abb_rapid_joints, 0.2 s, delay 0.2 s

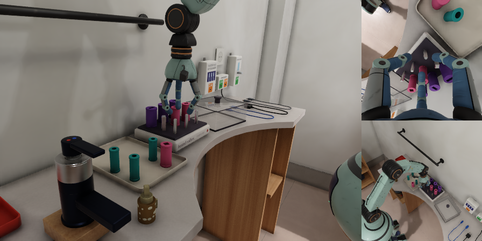R joints -12 31 98 -3 44 -5, 495 104 130, 1 -1 -100, 94 33 0, 50, tips 0 -33 147, 28 17 146, -29 16 147. Torso joints 284. Base. Camera -18 639 350, 65 -69 -33, -72 -70 4
MoveAbsJ [-11.9,30.6,98.1,-3.0,43.9,-5.5], vmax, fine, tool0;
g_MoveTo 49.8;
Set_thumb [0.0,-32.8,146.6];
Set_index [28.4,16.8,146.4];
Set_middle [-28.5,16.5,146.8];
Set_torso [283.7];
Set_base [0.0,0.0,0.0];

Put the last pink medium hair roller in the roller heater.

MoveAbsJ [-22.2,31.2,103.8,-4.0,38.3,-1.7], vmax, fine, tool0;
g_MoveTo 50.2;
Set_thumb [0.0,-32.9,146.6];
Set_index [29.4,17.2,146.5];
Set_middle [-28.4,16.3,146.9];
